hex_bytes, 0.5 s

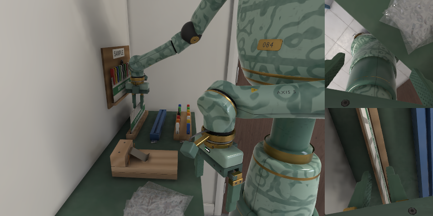R -129 319 948, -3 100 1, 99 3 -12, 26. L 115 331 373, 0 100 0, -39 0 92, 110. Base. Camera 1245, -1 33 94, 100 2 0

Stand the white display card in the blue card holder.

8097FC81B7F97FA7FEFFF800800800800800800000800800800
